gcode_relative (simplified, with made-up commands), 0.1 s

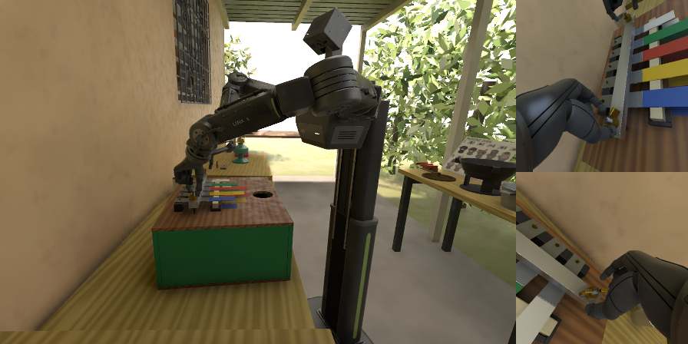R 525 -127 1085, 0 -1 -100, 98 -18 0, 29, tips 13 10 104, 12 68 106, 6 36 62, -8 34 55, -18 33 50. L 572 164 1084, 0 0 -100, -50 86 0, 15, tips 13 -20 105, 13 -59 105, 5 -36 62, -8 -33 54, -18 -33 49. Base. Camera 587 862 1318, -27 -93 -25, -96 28 2

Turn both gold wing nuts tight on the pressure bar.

T1 G91 G1 X0.6 Y1.1 Z4.0 A0.1 B-0.4 C1.0 S38.0
T1 M100 (thumb) 0.0 -6.1 0.0
T1 M100 (index) 0.0 5.6 0.0
T2 G91 G1 X0.3 Y1.0 Z0.9 A0.3 B0.1 C7.1 S13.1
